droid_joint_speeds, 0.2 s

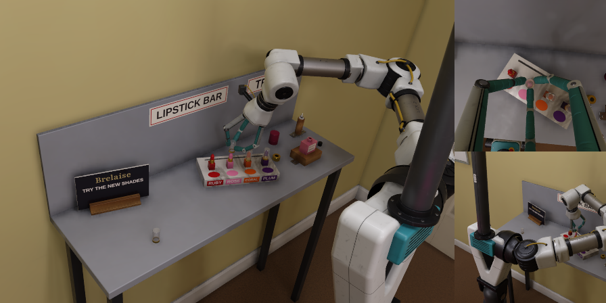R joints 113 51 -97 110 -100 78 -4, 598 -160 122, 44 3 -90, -39 -90 -22, 16, tips 0 -15 199, 13 7 199, -12 7 198. Torso joints 278. Base. Camera -152 680 858, 56 -61 -56, -68 -73 11

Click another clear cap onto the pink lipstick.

[-0.06, 0.06, 0.01, 0.03, -0.03, -0.10, 0.05, 0.93, 0.000, 0.079, -0.038, -0.094, -0.057, -0.055, 0.098, -0.053, -0.054, 0.000, 0.000, 0.000, 0.00]
